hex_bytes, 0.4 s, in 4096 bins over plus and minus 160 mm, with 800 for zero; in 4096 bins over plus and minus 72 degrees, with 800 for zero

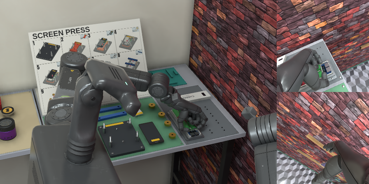R 378 775 792, 0 100 0, 94 0 34, 96, tips 15 -12 123, 21 106 124, 4 106 125, -13 107 122, -28 104 102. L 215 1001 1274, 14 95 -29, -94 4 -34, 17, tips 17 -25 106, 17 -70 108, 6 -44 72, -10 -40 63, -22 -39 57. Base. Camera 1017, 1 55 84, 100 -1 0

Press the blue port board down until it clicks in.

8047FE7FE80080080000080080080080080080080080080080080080080080080085E7F06EF7EE73A801D2B80080080080080080080080080080280381380480E80A800800800
